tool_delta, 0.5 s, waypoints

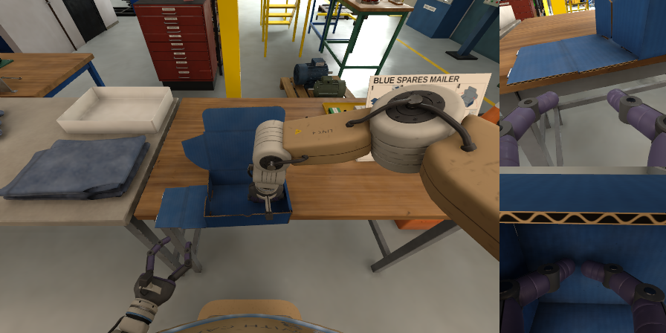R 45 551 338, 1 97 26, -100 2 -1, 5, tips 0 -15 142, 0 6 140. L -207 573 208, 19 17 97, 98 6 -21, 46, tips 0 32 146, 0 -31 147. Base. Head 0 49. Camera 566, 0 75 66, 100 0 0

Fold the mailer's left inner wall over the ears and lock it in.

R504503505498501500535t500484507i500521507 L484492498507499499499t500500500i500500500 B500499501
